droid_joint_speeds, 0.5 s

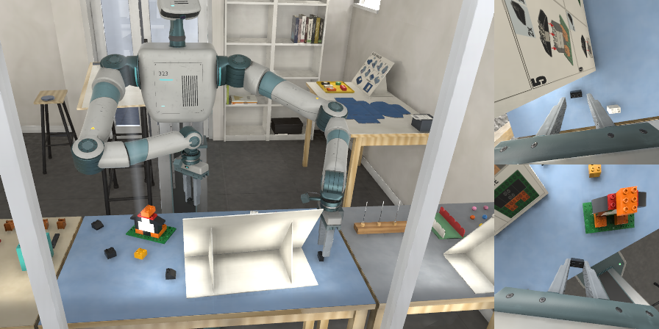R joints 66 11 -95 122 -115 94 -27, 373 36 101, 0 1 -100, -67 -74 0, 31. L joints 67 53 -84 74 80 -73 -72, 644 477 50, 0 0 -100, -100 6 0, 52. Torso joints 808. Base. Camera 1714 17 934, -88 15 -45, 15 99 3

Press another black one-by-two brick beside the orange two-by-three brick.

[0.05, 0.18, 0.21, 0.10, 0.15, 0.13, 0.55, 0.99, 0.00, 0.00, 0.00, 0.00, 0.00, 0.00, 0.00, 0.59, 0.000, 0.000, 0.000, 0.000]
